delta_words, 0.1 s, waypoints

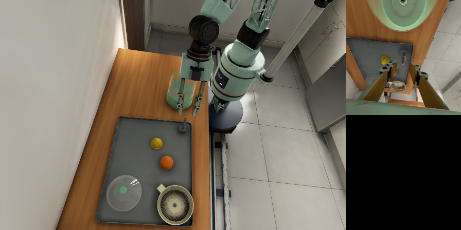R 142 732 485, -3 92 -40, 100 0 -8, 46. Base. Camera 903, 9 85 52, 99 -10 0

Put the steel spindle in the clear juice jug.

R left 1 down 24 near 10 tipaway 0 B500500500
